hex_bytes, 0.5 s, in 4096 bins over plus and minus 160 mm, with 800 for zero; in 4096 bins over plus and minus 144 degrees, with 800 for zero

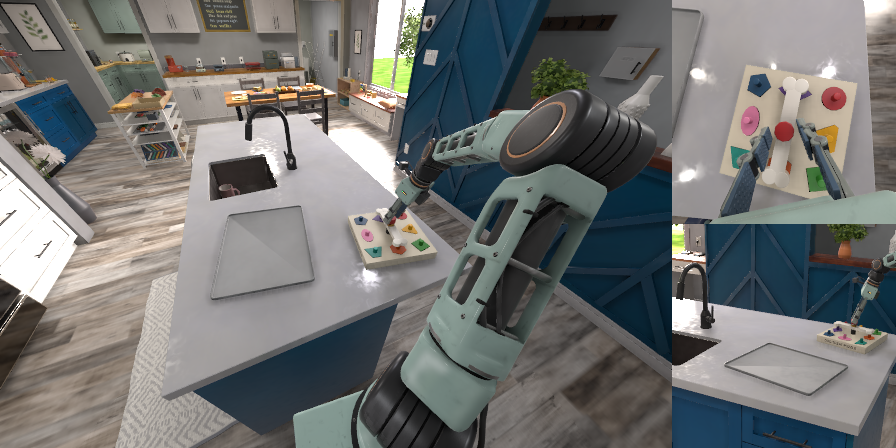R 208 508 635, -21 94 27, 79 0 62, 45. Base. Head -16 41. Camera 629, 0 65 76, 100 0 0

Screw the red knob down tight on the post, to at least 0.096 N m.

8287FD833850719646AB9800800800800800
